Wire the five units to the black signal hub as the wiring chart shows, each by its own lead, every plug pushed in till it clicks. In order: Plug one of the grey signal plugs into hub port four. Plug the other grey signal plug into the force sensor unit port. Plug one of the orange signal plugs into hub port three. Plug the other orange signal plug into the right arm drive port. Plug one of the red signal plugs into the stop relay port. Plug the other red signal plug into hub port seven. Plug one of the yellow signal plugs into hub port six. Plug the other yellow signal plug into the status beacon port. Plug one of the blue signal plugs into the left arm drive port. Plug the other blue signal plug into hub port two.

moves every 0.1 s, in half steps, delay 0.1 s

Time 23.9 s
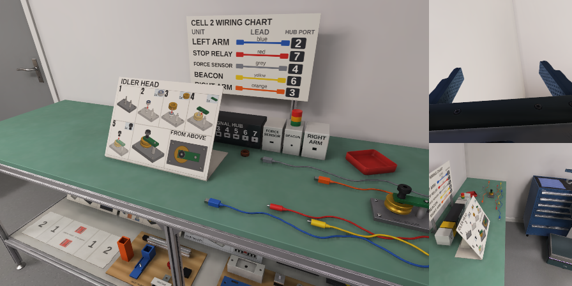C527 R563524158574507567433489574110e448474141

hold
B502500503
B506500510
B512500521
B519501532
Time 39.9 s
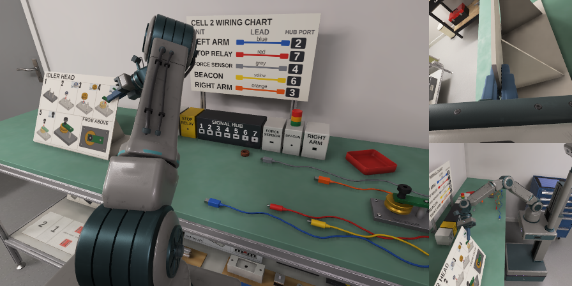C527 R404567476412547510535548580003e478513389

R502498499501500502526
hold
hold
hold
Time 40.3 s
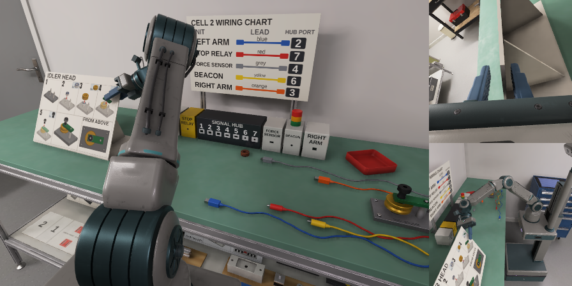C527 R404567476412546511535549580029e478513389

R506498500
R514492498
R528486497499500498500
R542478495501500496500
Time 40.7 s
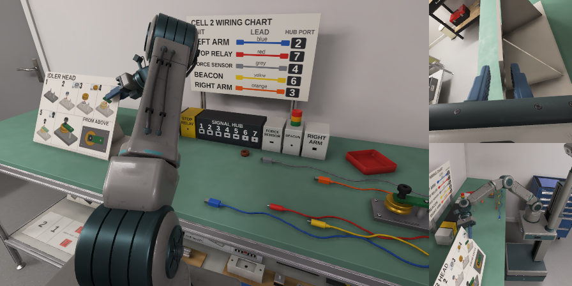C527 R406566476412546511535549580029e479513389

R549474495503498491500
R546474493506496485500
R535480497507494477500
R525488498509494470500
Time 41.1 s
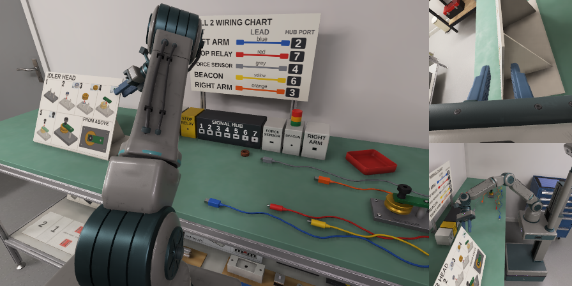C527 R416561475416553510537543582029e481509386

R516490499512494465500
R516492499511494463500
R516490499511492463500
R516492499511492463500
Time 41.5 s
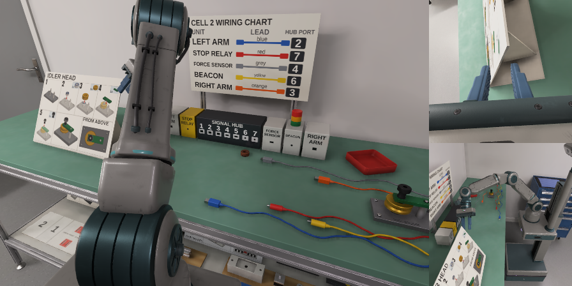C527 R420559475431571512542527586029e476504382

R517490501512492465500
R519490500512494465500
R527494498510494467500
R539502491508494472500
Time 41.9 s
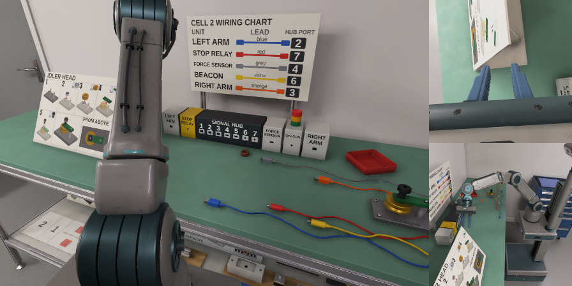C527 R423558475450585515542509590029e469502380

R560512485506496479500
R581524478503498489500
R594532474
R601536474
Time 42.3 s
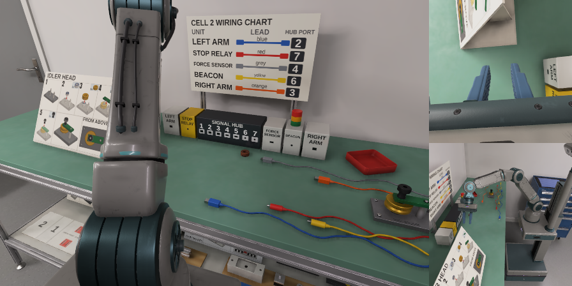C527 R437561471460590517540501591029e470497375

R602538471
R601538469499498498500
R603538469e534488483
R604538470
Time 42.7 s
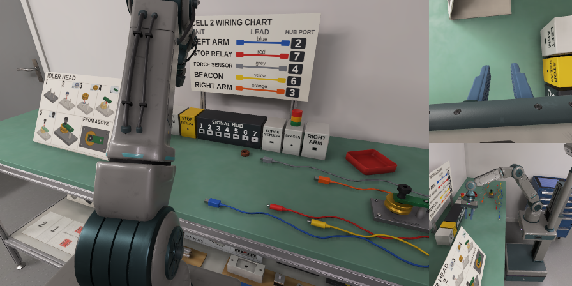C527 R458569465461590517540500592029e480494371

R602536471
R602538471
R602538471
R603538469
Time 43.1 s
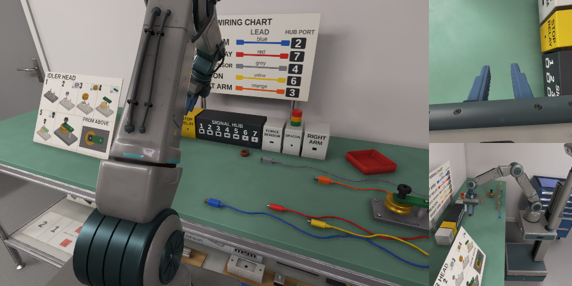C527 R479577459461590517540500592029e488493368

R603538469
R601538469499498498500
R602538471
R602538471
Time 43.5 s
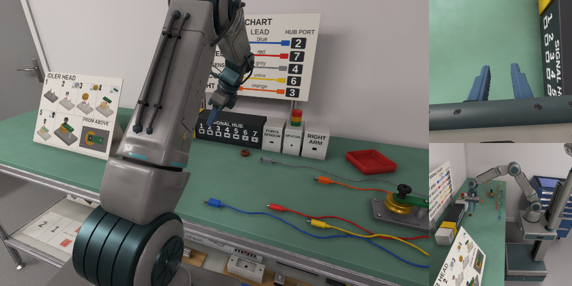C527 R500585453461591516539500592029e497494367

R604538470
R601538469
R602538471
R602538471e546530504
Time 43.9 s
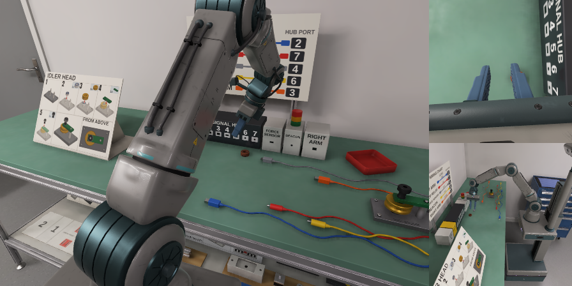C527 R521592447461591516539500592029e507499367

R598536470
R588532473499500498500
R573526478
R550520486
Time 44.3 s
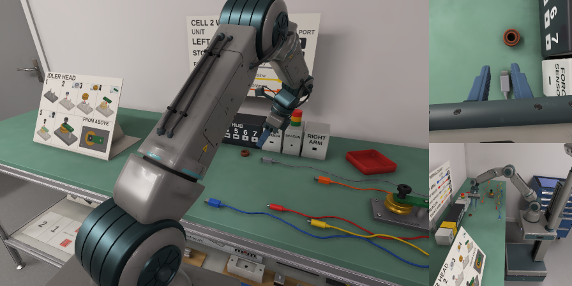C527 R540600441461591516539500592029e517505367

R527510493
R511504496
hold
hold
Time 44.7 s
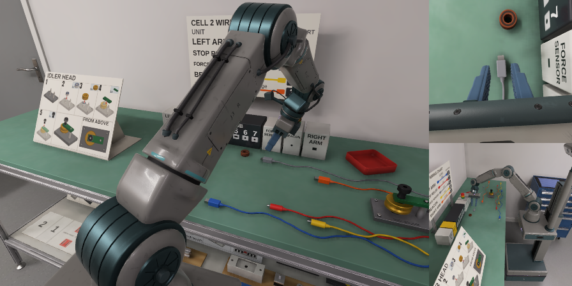C527 R546602439461591516539500592029e521508367

R500498500500498500500
hold
R500500500
R498506501
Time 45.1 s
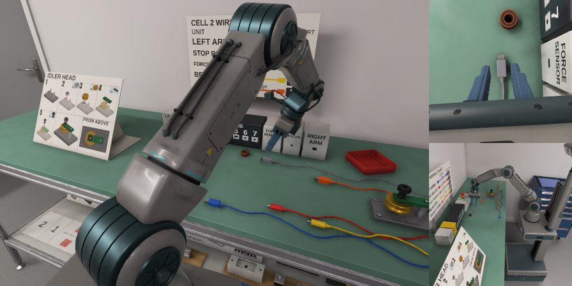C527 R546601439461591516538500592029e521508367

R498516501500502500500
R500530500
R502542499499502498500
R503548501499502498500
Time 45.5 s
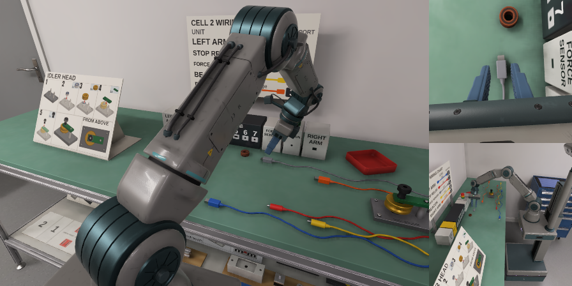C527 R546606439461591516539500592029e522509368

R500544500
R500534500500502500500
R500522500
R500512500
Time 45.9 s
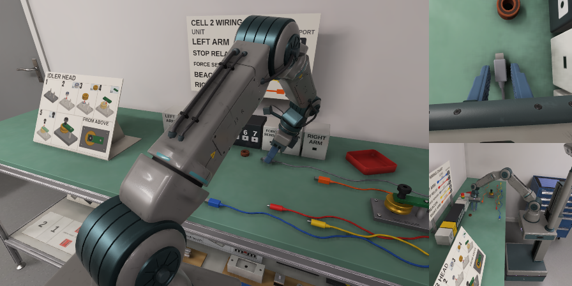C527 R546614440462591516540500592029e524513370

hold
hold
hold
R500500500500500500471
hold
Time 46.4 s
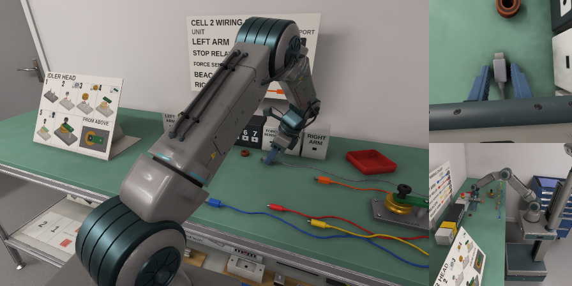C527 R546615440462591516540500592029e524514370

hold
hold
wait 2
R500494500
R500486500
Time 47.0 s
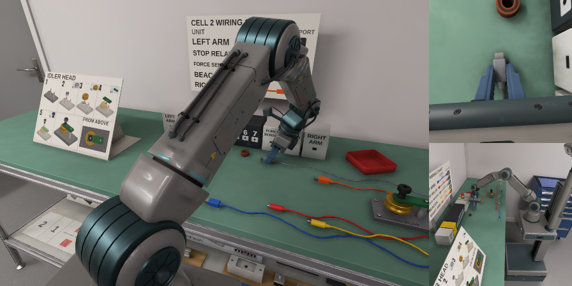C527 R546615440462591516540500592016e524514370

R496470501
R492454501500504500500
R480444502500510500500
R463446504500518500500
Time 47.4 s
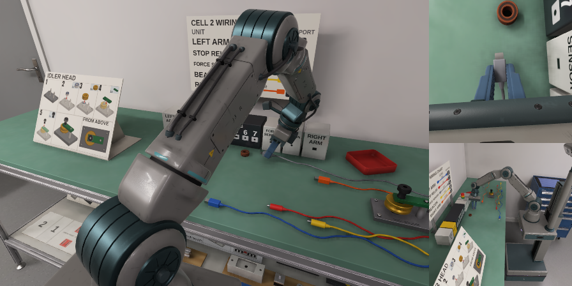C527 R545608440463591517542500591016e522511369

R446456509500528500500
R434464511500534500500
R426470511500538500500
R423472510500540500500e433450482
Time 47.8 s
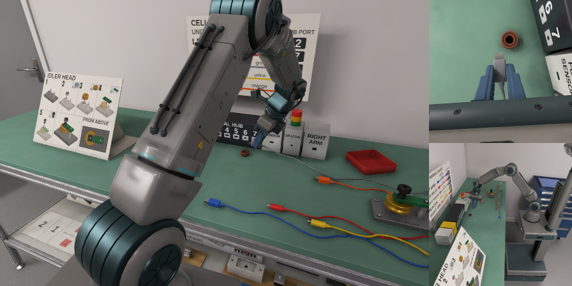C527 R533599442467591524560500580016e514501365

R423472510503540501500e432454480
R423472510503540501500
R425472510500538500500
R425472510500538500500
